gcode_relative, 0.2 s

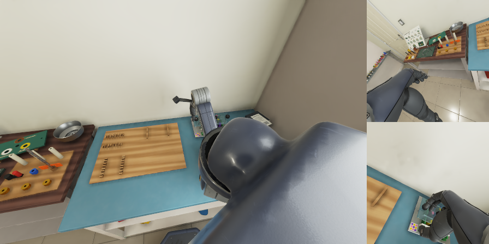R 390 -548 190, 1 0 -100, 60 -80 0, 43, tips 15 18 124, 24 76 125, 6 75 125, -10 40 66, -22 39 60. L 354 394 374, 0 0 -100, -100 0 0, 96, tips 15 12 123, 21 -106 124, 4 -106 125, -13 -107 122, -28 -104 102. Base. Head -52 44. Camera 83 -64 693, 44 -57 -70, -79 -62 0

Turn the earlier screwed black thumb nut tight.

M2
